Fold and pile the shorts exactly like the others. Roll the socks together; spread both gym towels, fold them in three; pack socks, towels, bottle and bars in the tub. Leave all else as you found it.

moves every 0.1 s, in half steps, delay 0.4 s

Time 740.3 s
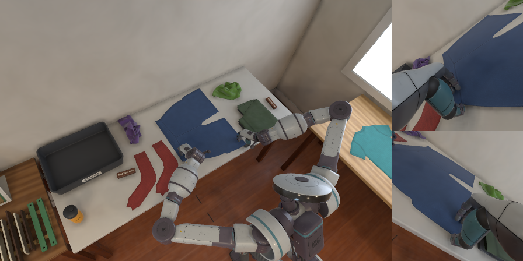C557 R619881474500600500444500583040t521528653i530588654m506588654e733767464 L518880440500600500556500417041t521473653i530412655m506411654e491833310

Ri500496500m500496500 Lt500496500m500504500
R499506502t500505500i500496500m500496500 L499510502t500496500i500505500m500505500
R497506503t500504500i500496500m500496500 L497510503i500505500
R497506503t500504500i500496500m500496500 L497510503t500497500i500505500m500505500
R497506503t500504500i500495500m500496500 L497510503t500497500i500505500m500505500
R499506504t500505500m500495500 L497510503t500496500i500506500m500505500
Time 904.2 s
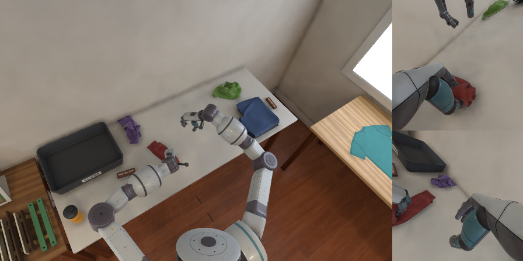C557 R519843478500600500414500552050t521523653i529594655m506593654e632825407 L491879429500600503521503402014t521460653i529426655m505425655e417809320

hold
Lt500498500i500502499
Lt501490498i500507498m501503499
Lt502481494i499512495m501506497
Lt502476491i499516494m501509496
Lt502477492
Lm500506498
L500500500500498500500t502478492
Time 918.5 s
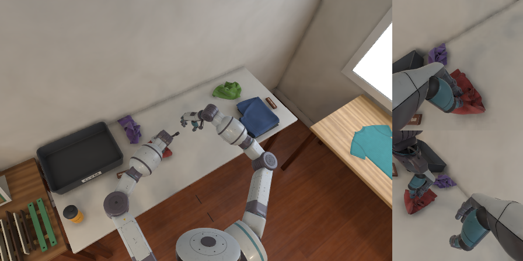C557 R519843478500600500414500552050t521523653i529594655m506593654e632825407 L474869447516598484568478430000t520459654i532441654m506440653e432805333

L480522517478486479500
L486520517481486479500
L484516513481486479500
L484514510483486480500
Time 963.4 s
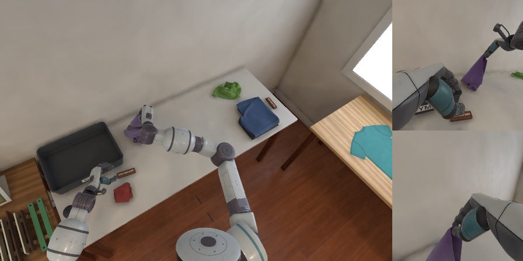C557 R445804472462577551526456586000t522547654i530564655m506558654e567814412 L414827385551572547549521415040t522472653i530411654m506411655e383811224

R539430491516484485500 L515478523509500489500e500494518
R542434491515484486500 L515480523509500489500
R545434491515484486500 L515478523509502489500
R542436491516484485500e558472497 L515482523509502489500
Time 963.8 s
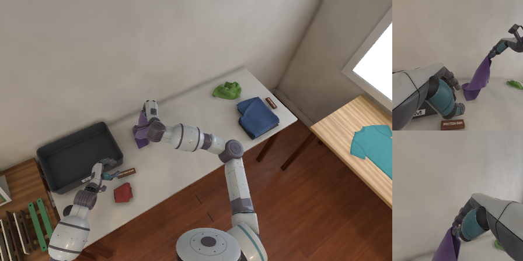C557 R453789470465575555510444582000t522547653i530564655m506558653e577806413 L417822390556565551551522417040t522472653i530411654m506411655e383812228

R542434491516484485500e556468496 L513480524509500489500e499508517
R543434490515484486500e553472493 L512480523510500488500e500500518
R545430491516484487500e552472492 L515474523512500489500
R545436491515484486500e552480492 L514482520509500489500
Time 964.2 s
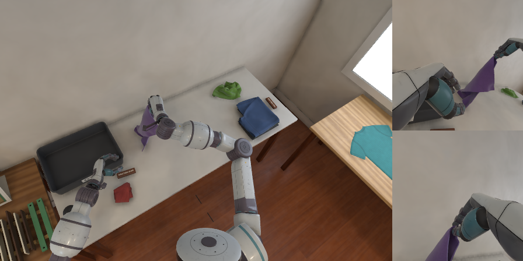C557 R462775468466572560494435575000t522547653i530564655m506558653e588800413 L420817395562557555552524418040t522472653i530411654m506411655e382812232

R543434492516484485500e550480490 L508488515
R542436491516482485500e550474488
R543436490515484486500
R542436488513484488500
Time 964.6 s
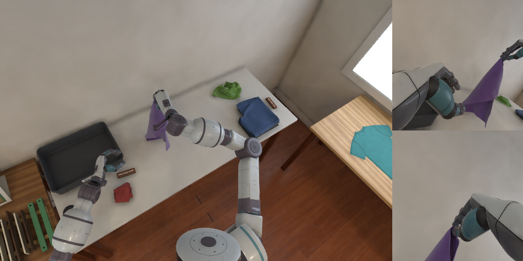C557 R471761467467568565479427565000t522547653i530564655m506558653e599794412 L424812400566548558553525419040t522472653i530411654m506411655e382812236

R526460494509490492500
R510486501
hold
hold
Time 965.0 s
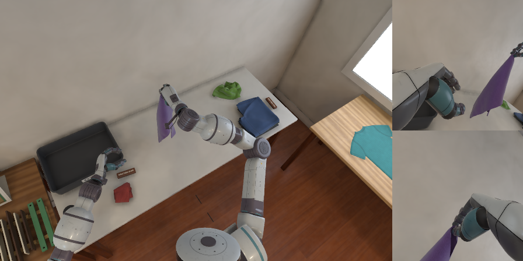C557 R479749465467565568465424555000t522547653i530564655m506558653e609789409 L424812402567546559554525420040t522472653i530411654m506411655e382813238

hold
hold
R503498497 L503498497
L501498498
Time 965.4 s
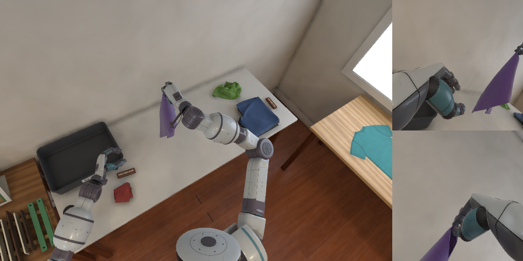C557 R483743465466563570460423550000t522547653i530564655m506558653e613788408 L424811402567546559554525420040t522472653i530411654m506411655e382813238

L500498500
hold
hold
hold
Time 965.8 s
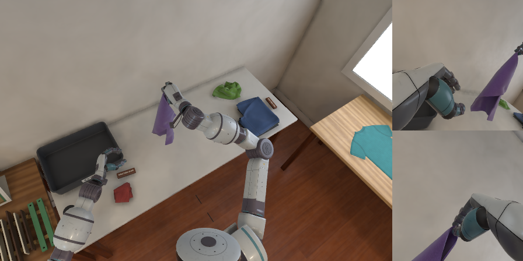C557 R483743464466563570460423550000t522547653i530564655m506558653e613788408 L424811402567546559554525420040t522472653i530411654m506411655e382813237

hold
hold
hold
hold
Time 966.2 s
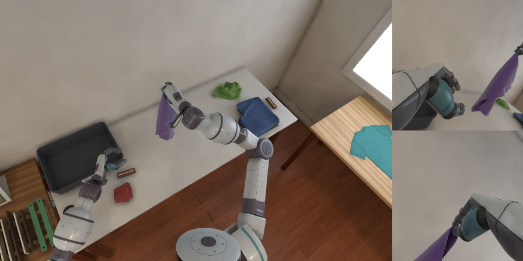C557 R483743464466563570460423550000t522547653i530564655m506558653e613788408 L424811402567546559554525420040t522472653i530411654m506411655e382813237

hold
hold
hold
hold
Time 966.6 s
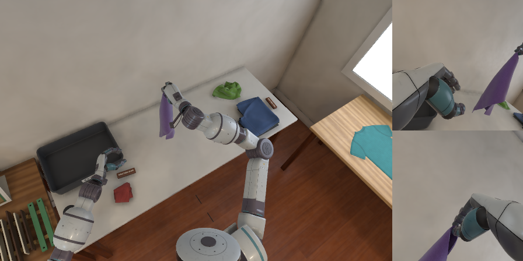C557 R483743464466563570460423550000t522547653i530564655m506558653e613788408 L424811402567546559554525420040t522472653i530411654m506411655e382813237

hold
hold
hold
hold
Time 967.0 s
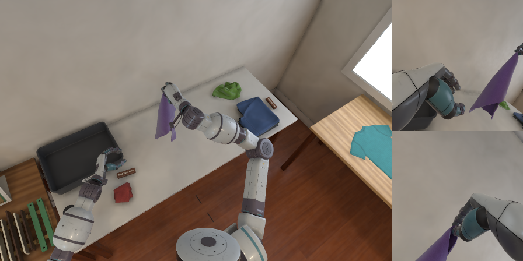C557 R483743464466563570460423550000t522547653i530564655m506558653e613788408 L424811402567546559554525420040t522472653i530411654m506411655e382813237

hold
hold
hold
hold
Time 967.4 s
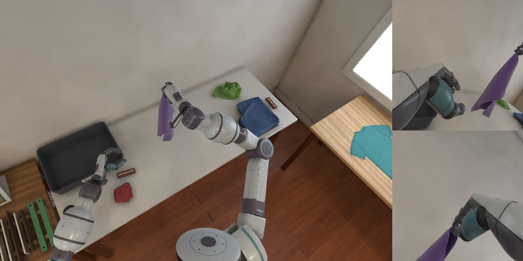C557 R483743464466563570460423550000t522547653i530564655m506558653e613788408 L424811402567546559554525420040t522472653i530411654m506411655e382813237

hold
hold
hold
hold
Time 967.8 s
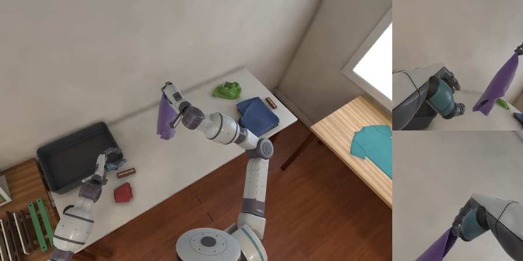C557 R483743464466563570460423550000t522547653i530564655m506558653e613788408 L424811402567546559554525420040t522472653i530411654m506411655e382813237

hold
hold
hold
hold
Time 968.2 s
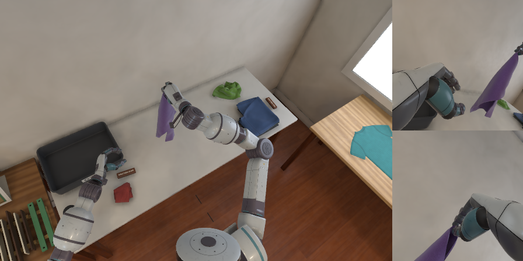C557 R483743464466563570460423550000t522547653i530564655m506558653e613788408 L424811402567546559554525420040t522472653i530411654m506411655e382813237

hold
hold
hold
hold
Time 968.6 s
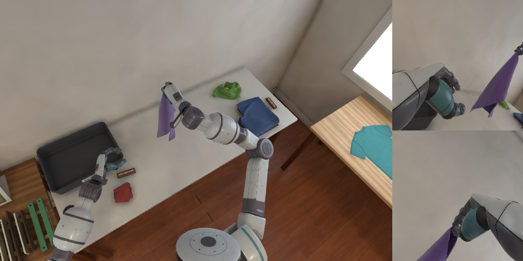C557 R483743464466563570460423550000t522547653i530564655m506558653e613788408 L424811402567546559554525420040t522472653i530411654m506411655e382813237

hold
hold
hold
hold
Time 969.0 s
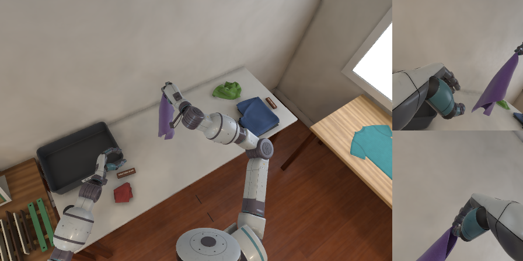C557 R483743464466563570460423550000t522547653i530564655m506558653e613788408 L424811402567546559554525420040t522472653i530411654m506411655e382813237

hold
hold
hold
hold
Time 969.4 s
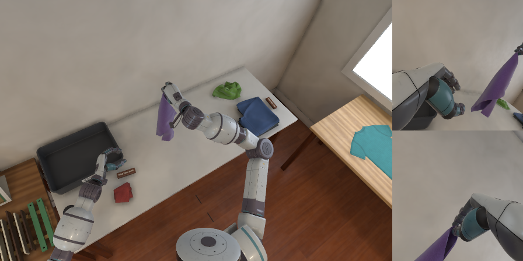C557 R483743464466563570460423550000t522547653i530564655m506558653e613788408 L424811402567546559554525420040t522472653i530411654m506411655e382813237

hold
hold
hold
hold
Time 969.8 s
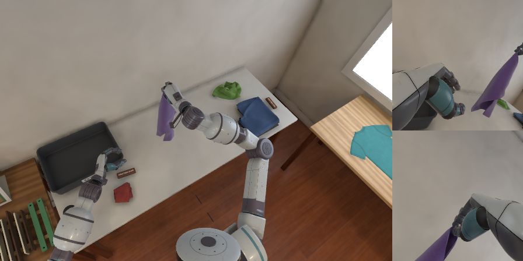C557 R483743464466563570460423550000t522547653i530564655m506558653e613788408 L424811402567546559554525420040t522472653i530411654m506411655e382813237

hold
hold
hold
hold
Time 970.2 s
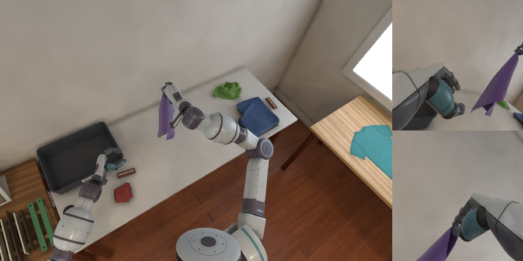C557 R483743464466563570460423550000t522547653i530564655m506558653e613788408 L424811402567546559554525420040t522472653i530411654m506411655e382813237

hold
hold
hold
hold
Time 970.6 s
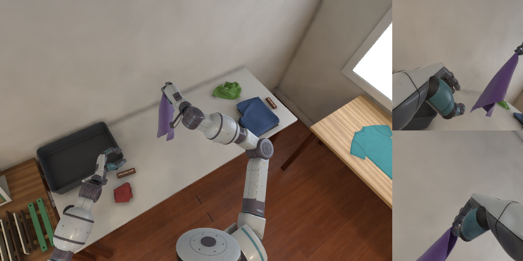C557 R483743464466563570460423550000t522547653i530564655m506558653e613788408 L424811402567546559554525420040t522472653i530411654m506411655e382813237

hold
hold
hold
hold
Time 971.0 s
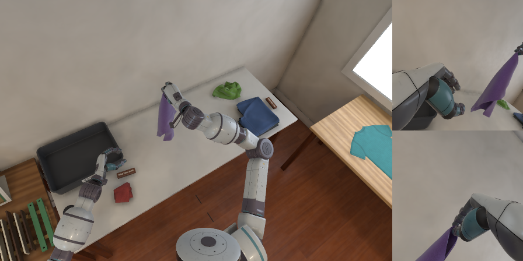C557 R483743464466563570460423550000t522547653i530564655m506558653e613788408 L424811402567546559554525420040t522472653i530411654m506411655e382813237

hold
hold
hold
hold
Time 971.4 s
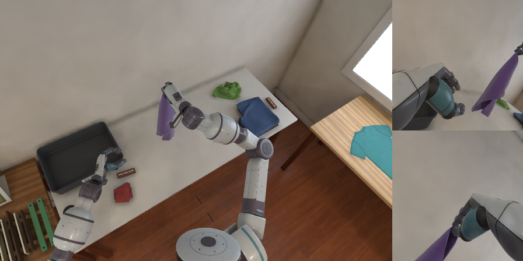C557 R483743464466563570460423550000t522547653i530564655m506558653e613788408 L424811402567546559554525420040t522472653i530411654m506411655e382813237

hold
hold
hold
hold
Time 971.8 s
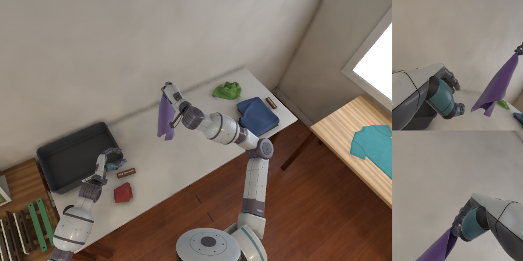C557 R483743464466563570460423550000t522547653i530564655m506558653e613788408 L424811402567546559554525420040t522472653i530411654m506411655e382813237

hold
hold
hold
hold
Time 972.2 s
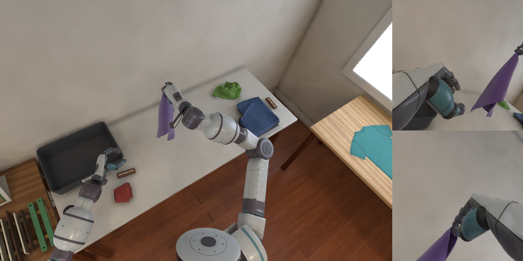C557 R483743464466563570460423550000t522547653i530564655m506558653e613788408 L424811402567546559554525420040t522472653i530411654m506411655e382813237

hold
hold
hold
hold
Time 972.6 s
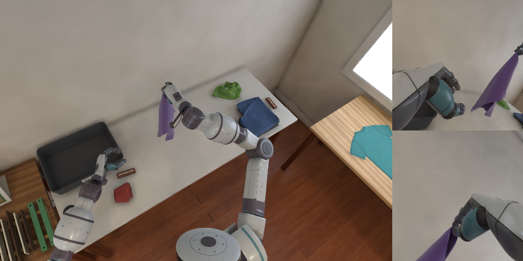C557 R483743464466563570460423550000t522547653i530564655m506558653e613788408 L424811402567546559554525420040t522472653i530411654m506411655e382813237

hold
hold
hold
hold
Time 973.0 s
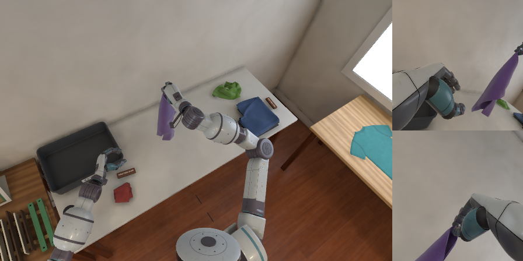C557 R483743464466563570460423550000t522547653i530564655m506558653e613788408 L424811402567546559554525420040t522472653i530411654m506411655e382813237

hold
hold
hold
hold
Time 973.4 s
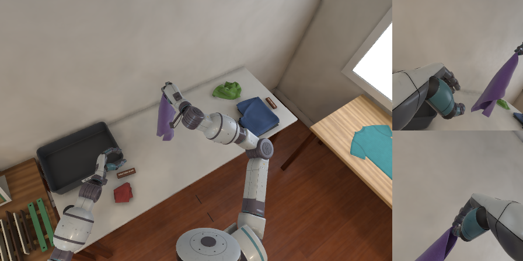C557 R483743464466563570460423550000t522547653i530564655m506558653e613788408 L424811402567546559554525420040t522472653i530411654m506411655e382813237

hold
hold
hold
hold
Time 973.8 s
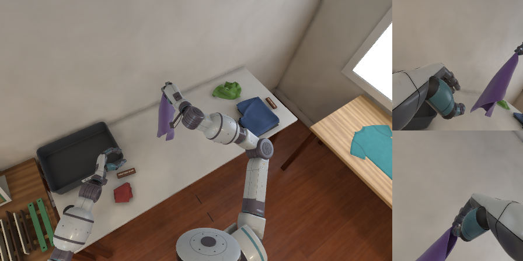C557 R483743464466563570460423550000t522547653i530564655m506558653e613788408 L424811402567546559554525420040t522472653i530411654m506411655e382813237

hold
hold
hold
hold
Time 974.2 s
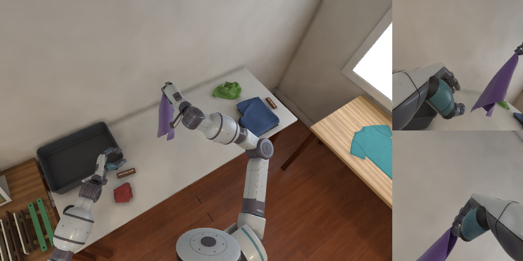C557 R483743464466563570460423550000t522547653i530564655m506558653e613788408 L424811402567546559554525420040t522472653i530411654m506411655e382813237

hold
hold
hold
hold
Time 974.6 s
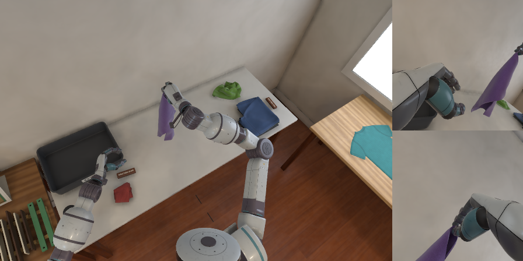C557 R483743464466563570460423550000t522547653i530564655m506558653e613788408 L424811402567546559554525420040t522472653i530411654m506411655e382813237

hold
hold
hold
hold
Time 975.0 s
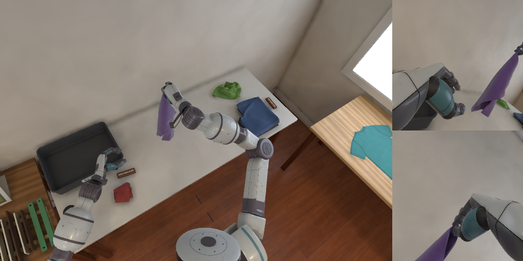C557 R483743464466563570460423550000t522547653i530564655m506558653e613788408 L424811402567546559554525420040t522472653i530411654m506411655e382813237

hold
hold
hold
hold
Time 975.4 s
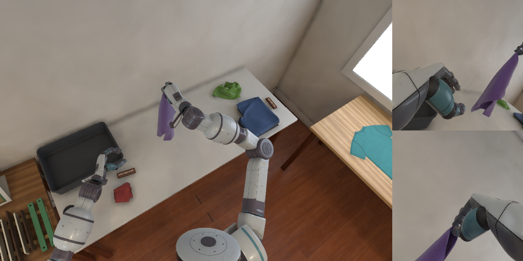C557 R483743464466563570460423550000t522547653i530564655m506558653e613788408 L424811402567546559554525420040t522472653i530411654m506411655e382813237

hold
hold
hold
hold
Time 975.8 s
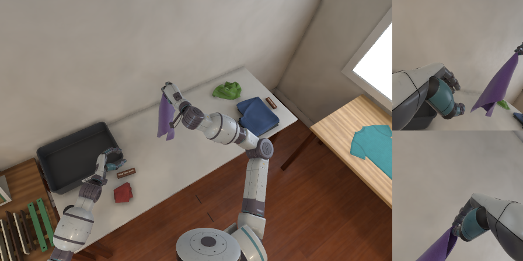C557 R483743464466563570460423550000t522547653i530564655m506558653e613788408 L424811402567546559554525420040t522472653i530411654m506411655e382813237

hold
hold
hold
hold
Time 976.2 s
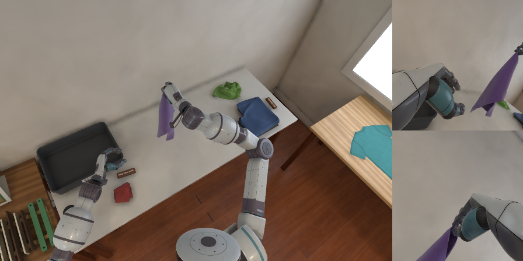C557 R483743464466563570460423550000t522547653i530564655m506558653e613788408 L424811402567546559554525420040t522472653i530411654m506411655e382813237

hold
hold
hold
hold
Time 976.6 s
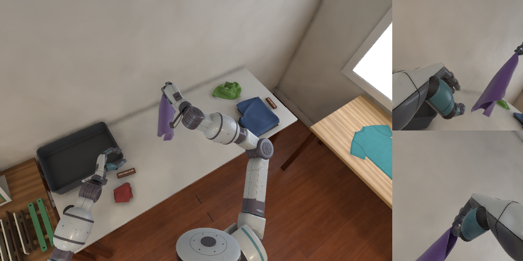C557 R483743464466563570460423550000t522547653i530564655m506558653e613788408 L424811402567546559554525420040t522472653i530411654m506411655e382813237

hold
hold
hold
hold
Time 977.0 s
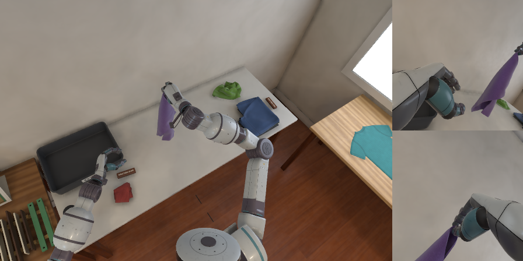C557 R483743464466563570460423550000t522547653i530564655m506558653e613788408 L424811402567546559554525420040t522472653i530411654m506411655e382813237

hold
hold
hold
hold
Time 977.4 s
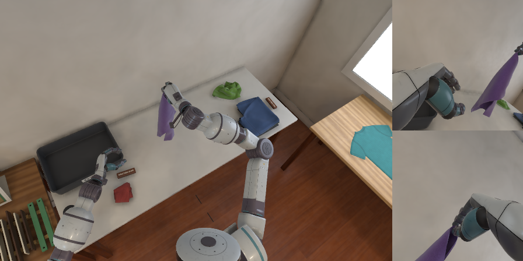C557 R483743464466563570460423550000t522547653i530564655m506558653e613788408 L424811402567546559554525420040t522472653i530411654m506411655e382813237

hold
hold
hold
hold
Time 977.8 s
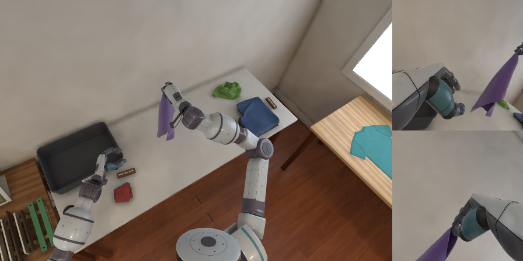C557 R483743464466563570460423550000t522547653i530564655m506558653e613788408 L424811402567546559554525420040t522472653i530411654m506411655e382813237

hold
hold
hold
hold
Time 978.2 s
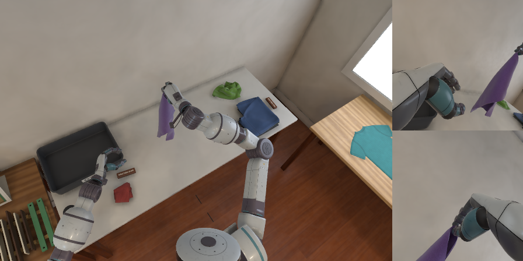C557 R483743464466563570460423550000t522547653i530564655m506558653e613788408 L424811402567546559554525420040t522472653i530411654m506411655e382813237

hold
hold
hold
hold
